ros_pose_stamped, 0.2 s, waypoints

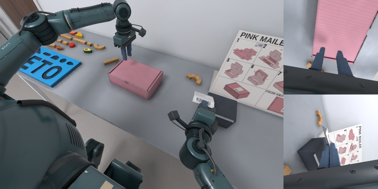R 442 -336 904, 97 -1 -26, 26 2 97, 0. L 571 71 900, -1 0 -100, -100 7 1, 30. Base. Camera 114 -257 1303, 53 29 -80, 46 -89 -1
right_pose: {position: {x: 0.4416, y: -0.3359, z: 0.9038}, orientation: {x: 0.556, y: 0.565, z: 0.422, w: 0.439}}
right_gripper: {position: 0.0002}
left_pose: {position: {x: 0.5708, y: 0.0710, z: 0.9005}, orientation: {x: 0.684, y: -0.730, z: -0.005, w: 0.004}}
left_gripper: {position: 0.0296}
base: {forward: 0.0000, left: 0.0000, turn_left: 0.000}

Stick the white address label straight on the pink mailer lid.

right_pose: {position: {x: 0.4482, y: -0.3269, z: 0.9038}, orientation: {x: 0.556, y: 0.565, z: 0.422, w: 0.439}}
right_gripper: {position: 0.0004}
left_pose: {position: {x: 0.5713, y: 0.0708, z: 0.9009}, orientation: {x: 0.683, y: -0.730, z: -0.005, w: 0.002}}
base: {forward: 0.0004, left: 0.0001, turn_left: 0.000}
